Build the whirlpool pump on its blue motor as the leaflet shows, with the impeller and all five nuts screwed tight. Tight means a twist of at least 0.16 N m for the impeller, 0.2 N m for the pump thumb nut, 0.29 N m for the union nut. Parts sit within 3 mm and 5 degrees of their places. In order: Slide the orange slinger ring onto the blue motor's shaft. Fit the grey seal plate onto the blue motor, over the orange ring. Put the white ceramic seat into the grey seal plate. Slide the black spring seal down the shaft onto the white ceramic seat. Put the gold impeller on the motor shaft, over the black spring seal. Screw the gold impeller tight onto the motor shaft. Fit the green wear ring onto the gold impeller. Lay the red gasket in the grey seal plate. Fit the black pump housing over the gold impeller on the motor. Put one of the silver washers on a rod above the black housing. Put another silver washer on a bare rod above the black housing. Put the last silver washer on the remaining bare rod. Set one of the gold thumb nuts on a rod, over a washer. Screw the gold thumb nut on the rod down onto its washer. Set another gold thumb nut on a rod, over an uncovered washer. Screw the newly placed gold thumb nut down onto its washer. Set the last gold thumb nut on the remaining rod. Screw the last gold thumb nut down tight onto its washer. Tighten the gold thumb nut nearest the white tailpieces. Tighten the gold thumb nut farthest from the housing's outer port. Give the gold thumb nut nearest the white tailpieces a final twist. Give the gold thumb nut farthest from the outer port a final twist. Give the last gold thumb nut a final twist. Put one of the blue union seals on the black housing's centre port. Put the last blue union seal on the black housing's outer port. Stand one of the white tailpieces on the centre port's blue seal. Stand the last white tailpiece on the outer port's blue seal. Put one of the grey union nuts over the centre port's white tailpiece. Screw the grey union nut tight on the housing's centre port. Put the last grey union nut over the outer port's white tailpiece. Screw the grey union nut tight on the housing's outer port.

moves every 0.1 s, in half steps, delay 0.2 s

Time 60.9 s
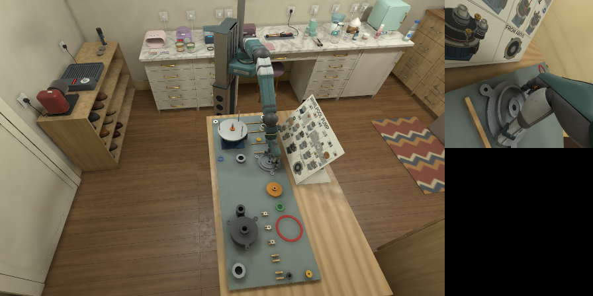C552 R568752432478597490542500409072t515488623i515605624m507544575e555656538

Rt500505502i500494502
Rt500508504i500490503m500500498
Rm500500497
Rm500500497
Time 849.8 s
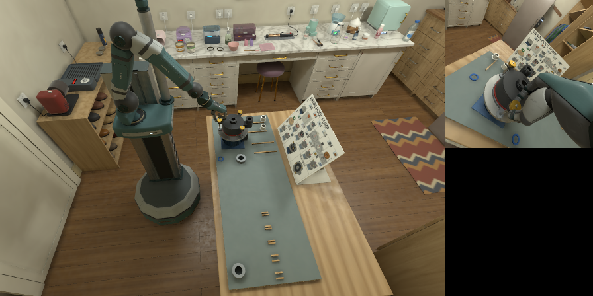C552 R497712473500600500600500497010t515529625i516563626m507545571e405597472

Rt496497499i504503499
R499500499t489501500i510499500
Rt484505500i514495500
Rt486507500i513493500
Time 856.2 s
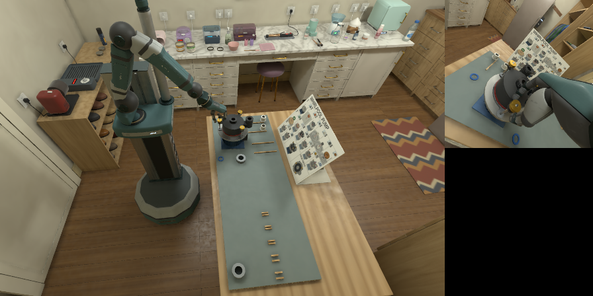C552 R497712473500600500600500497014t506526625i525566626m507545571e405597472

Rt511515498i492485496
Rt513515497i492485495
Rt513509499i493488496
Rt514509499
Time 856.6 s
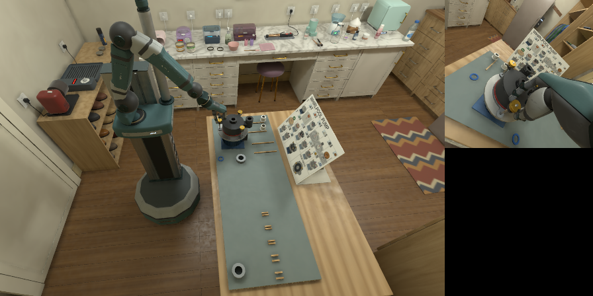C552 R497712473500600500600500497001t502536624i529558626m507545571e405597472

Ri494488495
Rt514510498
Ri495488495
Ri495488495
Rt515511498
Rt514512497i495488495
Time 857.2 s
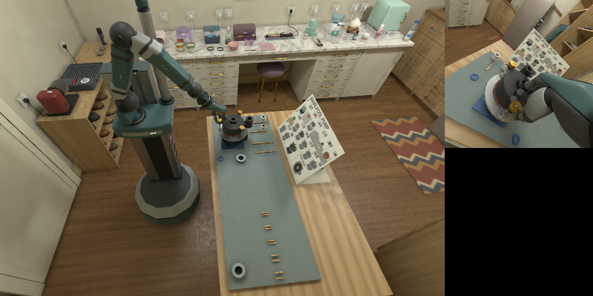C552 R497712473500600500600500497003t502534624i526559626m507545571e405597472

hold
Rt504512497i497491496
Rt499502499i501500499
Rt496497500i503505500
Rt499496500i502506500
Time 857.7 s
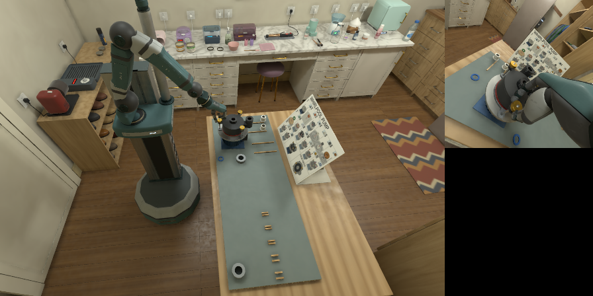C552 R497712473500600500600500497006t506531624i524560626m507545571e405597472

Rt503495500i497506500
Rt508495500i492504500
Rt510496500i490503500
Rt499501500i501500500
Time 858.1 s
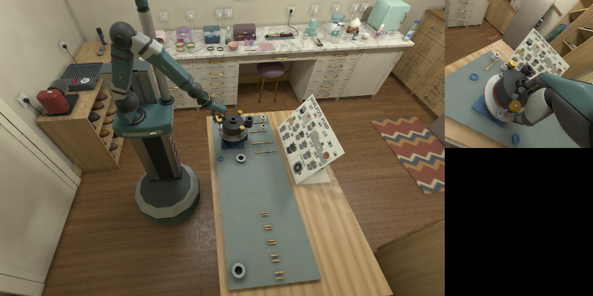C552 R497712473500600500600500497014t506527624i525566625m507545571e405597472

Rt500501500i501500500m500499502
Rt503500500i497501500m500499503
Rm500499503
Rt504507500i495498500
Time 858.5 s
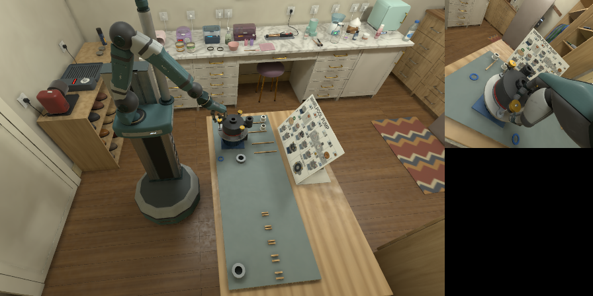C552 R497712473500600500600500497015t510526625i521568626m507544572e405597472

Rt501506500i498496500
Rt500506500i499495500
Rt500500499i500494500
Rt501507498i501494498
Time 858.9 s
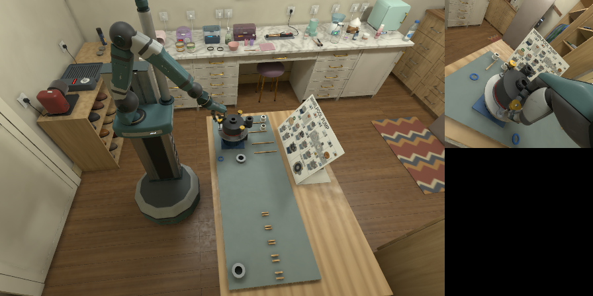C552 R497712473500600500600500497011t515529625i515567626m507543574e405597472

Rt501513496i502489496m500500497
Rt502519495i503485495
Rm500500497
Rm500500497
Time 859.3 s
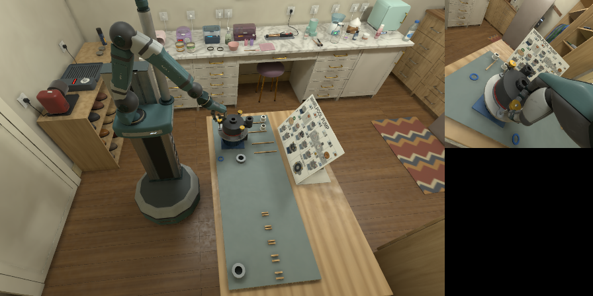C552 R497712473500600500600500497010t515530624i515565625m507543573e405597472

Rt501516495m500500497
Rm500500497
hold
Rm500500497
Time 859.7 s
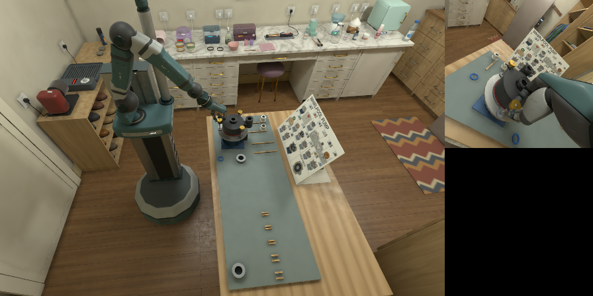C552 R497712472500600500600500497009t515530624i516565625m507543568e405597472

hold
hold
Rm500501497
hold
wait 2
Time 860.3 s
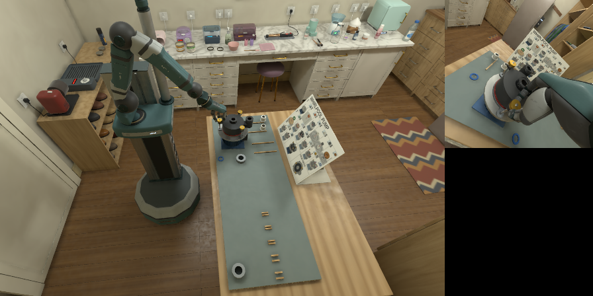C552 R497712472500600500600500497009t515530624i516565625m507544565e405597472

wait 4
Rt501509498i501492498m500500501
Rt500496500i500504500m500500502
Rt498495500i502505500m500500503
Rt493498500i507503500m500500503
Rt488503500i512498500
Rt486507500i513493500m500500502
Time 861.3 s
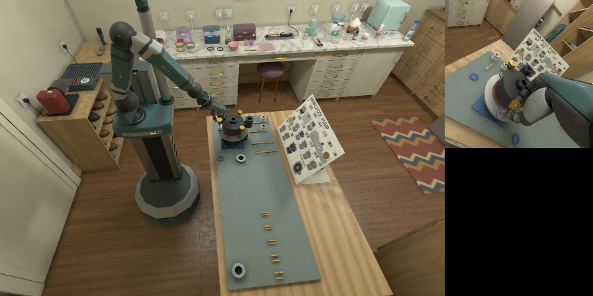C552 R497712473500600500600500497014t515527625i516568625m507544565e405597472

Rt490508500i509492500
Rt499510500i501490499m500500502
Rt509514499i494486497
Rt513516497i491484495
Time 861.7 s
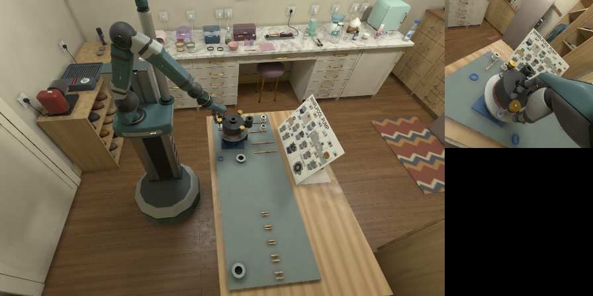C552 R497712473500600500600500497009t502530625i530565626m507544567e405597472

Rt515510499i493489496
Rt515509498
Rt515510498i494489495m500500501
Rt516512497i494489495
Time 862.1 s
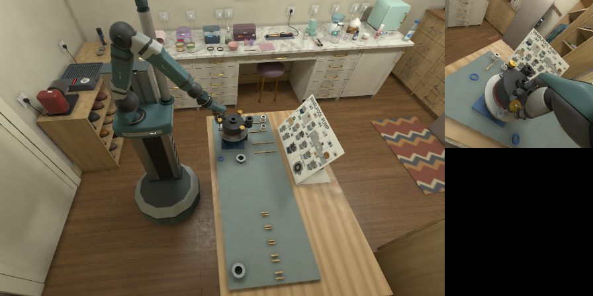C552 R497712473500600500600500497000t502537625i528559626m507544569e405597472

Rt516513496i493488494
Rt517514495i493488494
Rt518515495
Ri495486495
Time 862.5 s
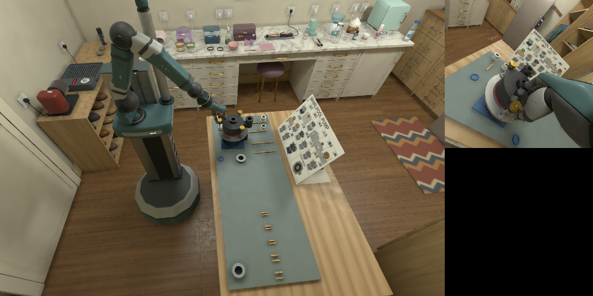C552 R497712473500600500600500497003t502535624i525560625m507544570e405597472

Rt514518494
Rt508499500i496503500
Rt507496500i499505500
Ri500505500
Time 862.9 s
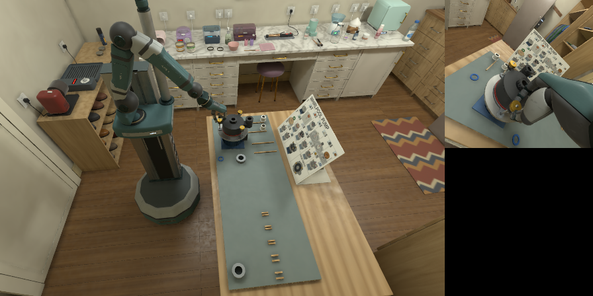C552 R497712473500600500600500497009t509530625i517564625m507544570e405597472

Rt498498500i505503500
Rt489501500i511499500
Rt484505500i514495500
Rt486508500i513493500
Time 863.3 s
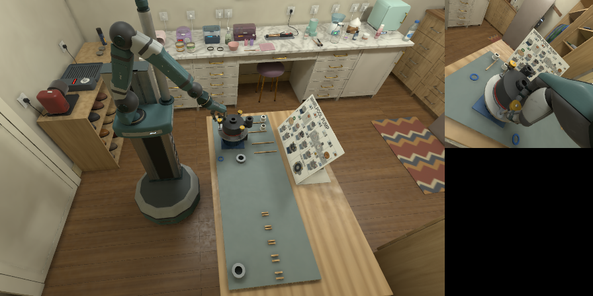C552 R497712473500600500600500497015t516526625i516569625m507544570e405597472

Rt495510499i505491499
Rt506513499i497488498
Rt512516498i491484496
Rt515510499i493488496
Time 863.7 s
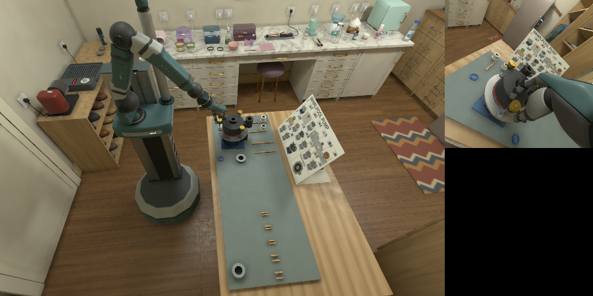C552 R497712473500600500600500497006t499533625i532562625m507544570e405597472

Ri494489496
Rt514510498i494489495
Rt515511497i493489495
Rt516512496
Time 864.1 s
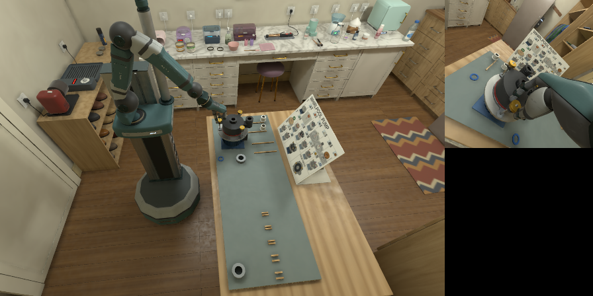C552 R497712473500600500600500497001t502535625i528558626m507544570e405597472

Rt517513496i494488495
Rt516516495i494488495
hold
Rt514518494i496486494
